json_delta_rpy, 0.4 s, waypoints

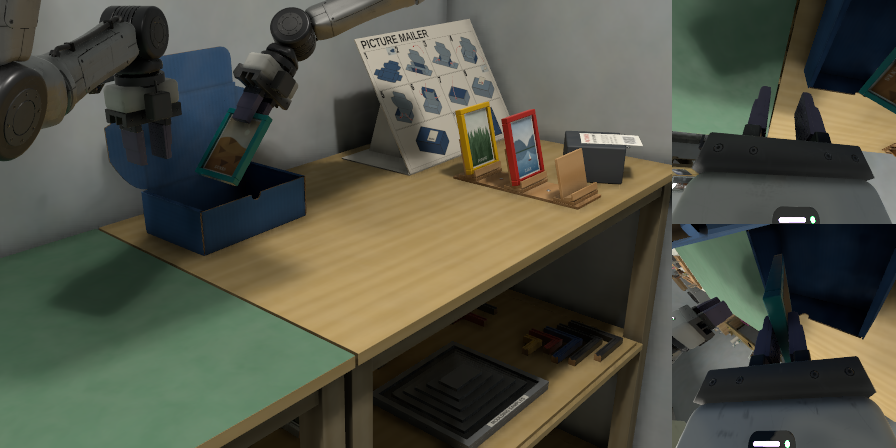R 336 -151 180, -6 68 -73, 6 -73 -68, 14. L 279 73 179, 0 -1 -100, 9 -100 1, 32. Base. Camera -703 603 488, 68 -63 -37, -68 -73 -2

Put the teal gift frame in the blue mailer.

{"right": {"position": {"x": -0.3, "y": 57.2, "z": -81.1}, "rotation": {"roll": 0.1, "pitch": 0.0, "yaw": 0.0}, "grip": 0.00}, "left": {"position": {"x": 0.3, "y": 0.3, "z": 0.2}}, "base": {"forward": 0.0, "left": 0.2, "turn_left": 0.0}}
